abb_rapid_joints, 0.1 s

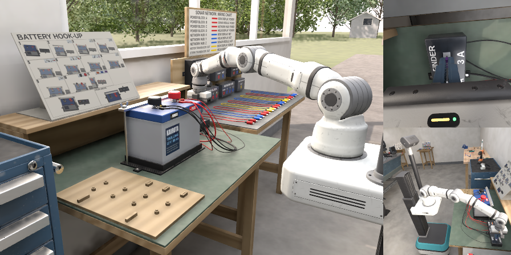R joints 27 74 34 0 71 62, 738 -344 68, 1 0 -100, -100 -1 -1, 4. Torso joints 467. Base. Camera -48 1008 487, 50 -82 -30, -85 -52 1
MoveAbsJ [27.0,74.0,34.2,0.1,71.4,62.3], vmax, fine, tool0;
g_MoveTo 4.0;
Set_torso [467.2];
Set_base [0.0,0.0,0.0];

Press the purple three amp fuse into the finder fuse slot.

MoveAbsJ [27.0,74.8,33.5,0.1,71.3,62.4], vmax, fine, tool0;
g_MoveTo 0.0;
Set_base [0.1,0.0,0.0];
